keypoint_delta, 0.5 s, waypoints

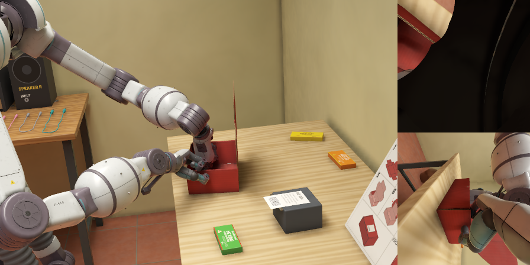R -30 756 1632, 82 56 11, 0 -20 98, 0, tips 25 46 133, 27 71 136, 9 56 79. L -12 751 1874, 34 24 91, 0 -97 25, 23, tips 24 -28 133, 25 -89 133, 8 -54 93. Base. Camera 823, -3 35 94, 100 8 0

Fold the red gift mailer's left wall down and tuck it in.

R501501496500500501500500501t503509496i504483490m500500500 L501512505500502500500491504t500495500i501505502m499500500 B500500500
